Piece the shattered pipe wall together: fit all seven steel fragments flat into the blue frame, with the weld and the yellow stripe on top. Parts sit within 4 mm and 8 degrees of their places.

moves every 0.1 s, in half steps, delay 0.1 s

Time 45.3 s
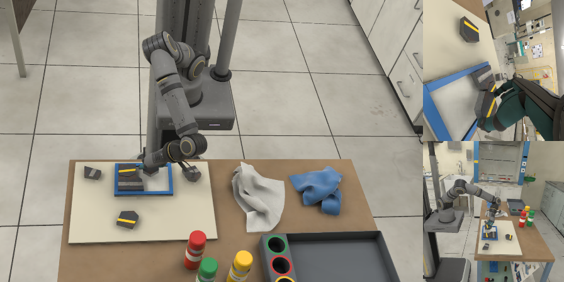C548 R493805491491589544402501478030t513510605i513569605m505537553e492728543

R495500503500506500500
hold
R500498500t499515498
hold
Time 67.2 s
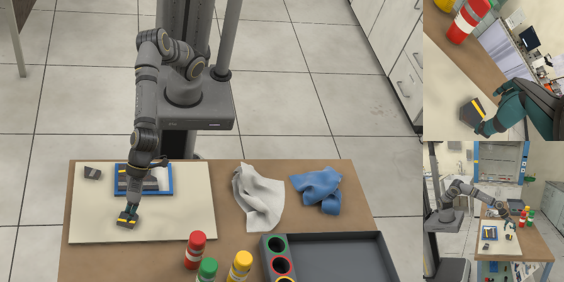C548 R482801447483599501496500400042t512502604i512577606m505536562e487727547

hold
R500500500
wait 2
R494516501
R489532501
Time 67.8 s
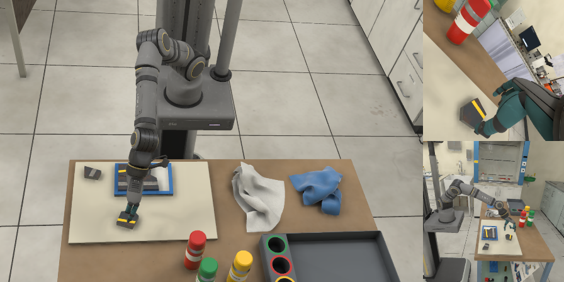C548 R482801447483599501496500400042t512502604i512577606m505536562e487727547

R489544501
R491546500
R494544501
R496538500
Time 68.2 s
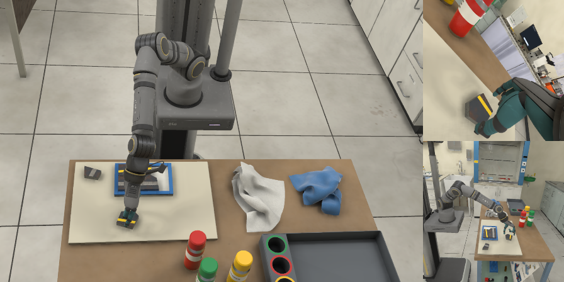C548 R480809447483599501496500400042t512502604i512577606m505536562e486729545

R498528501
R500520500
hold
hold
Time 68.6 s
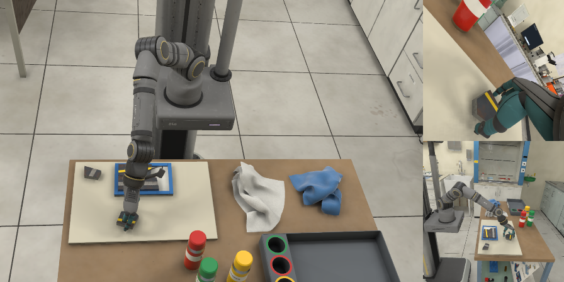C548 R480814447483599501496500400042t512502604i512577606m505536562e486731543

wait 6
Rt500505500i500497500
hold
Rt500505500i500497500
Rt500504500i500497500
Rt500504500i500497500
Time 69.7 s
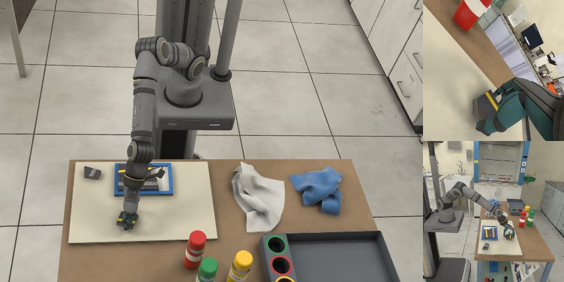C548 R480815447483599501496500400035t512507604i512573606m505536562e486731543

Ri500496500
Rt500504500
Rt500504500i500496500
Rt500502500i500499500
Rt501507500i501494500m500500499
Rt501512499i501488499m500500497
Rt501513499i501487499
R500490500500504500500t501514498i501486498m500500497
R502472504500510500500t501515498i501486498m500500497
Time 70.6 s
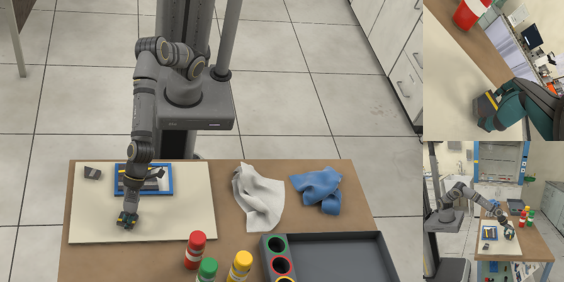C548 R480815447483599501496500400029t512511605i512569606m505536560e486731543

R508460516500528500500e532468511
R516458532500554500500m500500497e559458512
R521464543501578502500e574458506
R523470549501592502500e572470501
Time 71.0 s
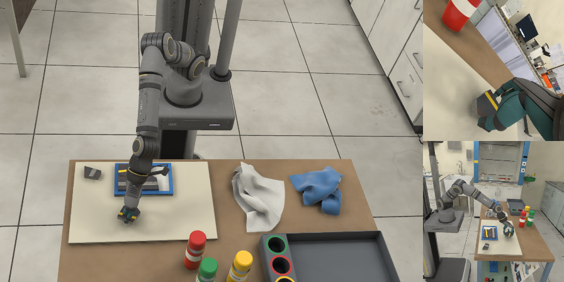C548 R481809450484599504479500402029t513511605i512569605m505536557e492726545

R523476553499598503500m500500498
R524484555498600501500
R524486555500600500500
R524490555502598499500m500501499
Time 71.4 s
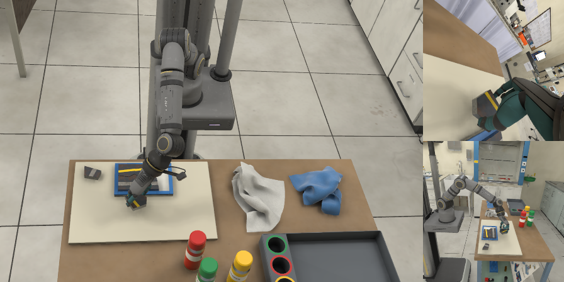C548 R485805459487599511433500426029t513511605i512569605m505536555e504722544

R522492556503598501500
R522494556503598501500
R523496558503600501500e509526473
R525496557502600499500e501526475
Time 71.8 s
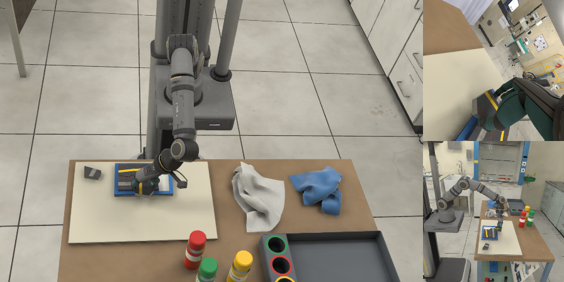C548 R490804471498599516401500488029t513511605i512569605m505537553e509725540

R523496558502600499500e498522481
R523498558502598499500e495516485
R523500558503596501500e491510491
R522502554503590501500
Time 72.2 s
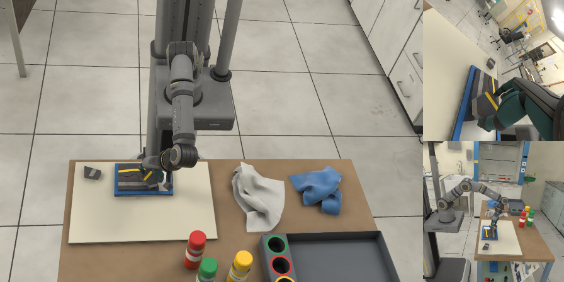C548 R495803481509599514414501550029t513511605i512569605m505537553e509728537

R519504549502582499500
R516504541501570497500
R512506534501556497500
R509508524502540499500
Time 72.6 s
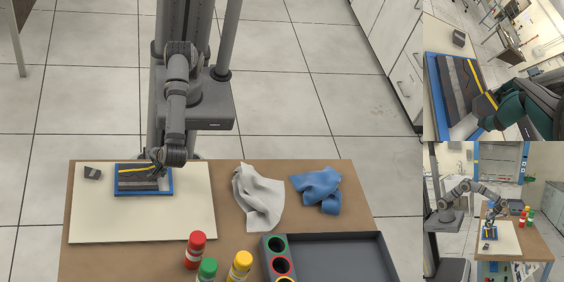C548 R499804490514599508451500587029t513511605i512569605m505537553e507728537

R506506517502526499500
hold
hold
hold
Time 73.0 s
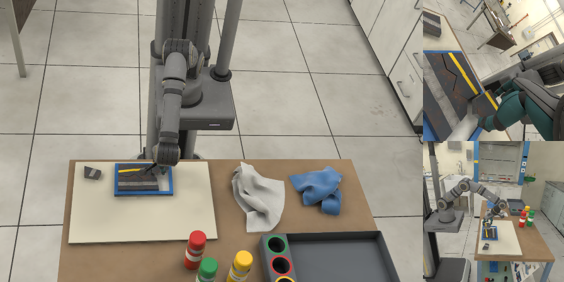C548 R501806493516599505469500595029t513511605i512569605m505537553e506727538

R499502498502498504500
R501508497502496508500
R502516499
R500520500
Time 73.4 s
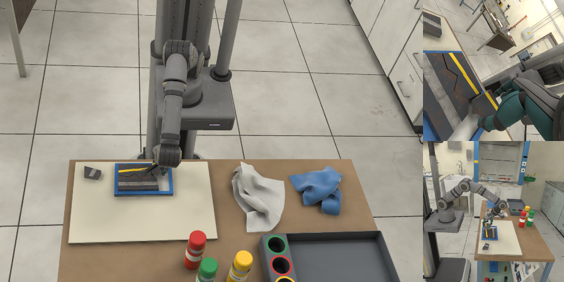C548 R501807493513599506468498595029t513511605i512569605m505537553e506728538

R496516500t499515498m500501499
R495510498
R496510497
R497512499
